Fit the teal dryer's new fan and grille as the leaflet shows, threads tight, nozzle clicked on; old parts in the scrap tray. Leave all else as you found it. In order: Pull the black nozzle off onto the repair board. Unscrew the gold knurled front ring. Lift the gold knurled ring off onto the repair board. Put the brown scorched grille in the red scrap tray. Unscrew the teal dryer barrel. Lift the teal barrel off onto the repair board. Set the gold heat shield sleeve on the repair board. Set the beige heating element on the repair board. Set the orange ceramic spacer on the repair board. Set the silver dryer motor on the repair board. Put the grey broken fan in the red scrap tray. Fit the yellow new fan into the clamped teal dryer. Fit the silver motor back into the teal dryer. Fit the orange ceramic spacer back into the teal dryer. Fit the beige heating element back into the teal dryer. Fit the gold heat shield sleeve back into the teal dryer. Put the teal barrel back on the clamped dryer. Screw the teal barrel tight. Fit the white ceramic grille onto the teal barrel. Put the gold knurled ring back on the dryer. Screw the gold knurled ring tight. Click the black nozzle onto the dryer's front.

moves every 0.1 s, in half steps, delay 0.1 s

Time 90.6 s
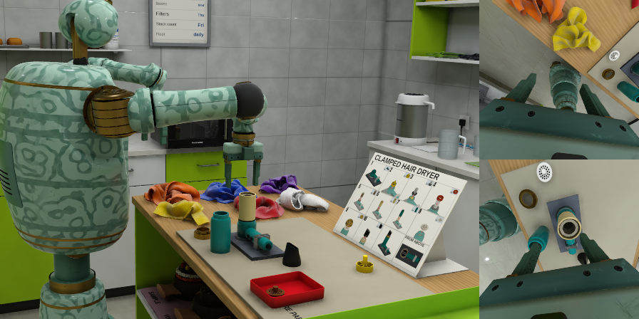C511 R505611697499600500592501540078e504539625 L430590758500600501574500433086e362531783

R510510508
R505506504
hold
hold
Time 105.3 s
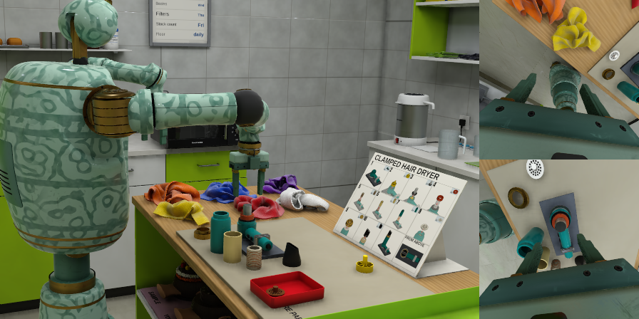C511 R508618697499600499592501539068e504544627 L430590758500600501574500433086e362531783

R500512506
R500508500
R500504500
hold
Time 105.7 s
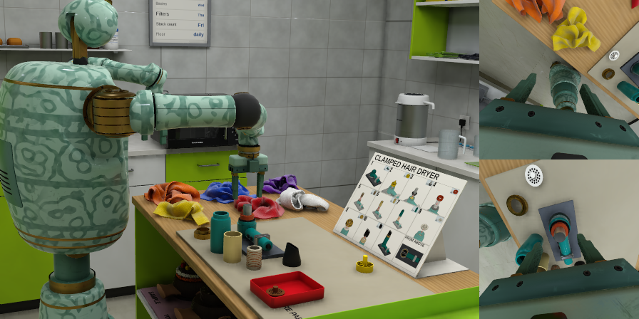C511 R508621700500600500592500539068e503546630 L430590758500600501574500433086e362531783

hold
hold
R501520498
R500542500
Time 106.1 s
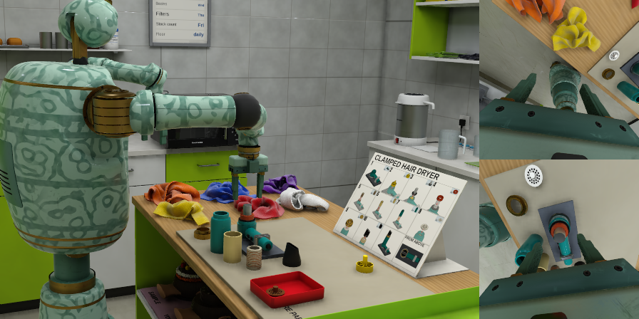C511 R508621700500600500592500539068e503546630 L430590758500600501574500433086e362531783

R500554500
R500556500
R500544500
R500528500501500498500
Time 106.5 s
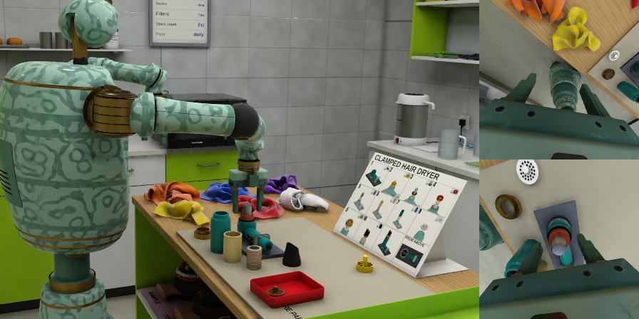C511 R508633700500600500592500539068e502553631 L430590758500600501574500433086e362531783

R500514500
hold
hold
R498498499500498500467
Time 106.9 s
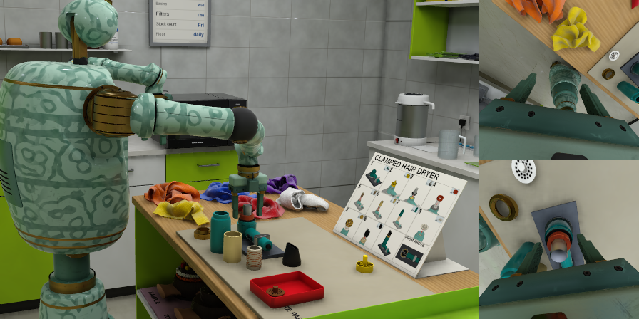C511 R508636700500600500592500539068e501555632 L430590758500600501574500433086e362531783

hold
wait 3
R500500500500500500492
hold
hold
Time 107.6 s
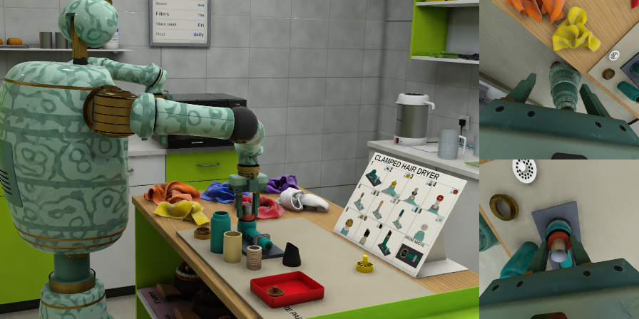C511 R508636700500600500592500540042e501555632 L430590758500600501574500433086e362531783

R501478498
R501454498
R498434499
R499428496
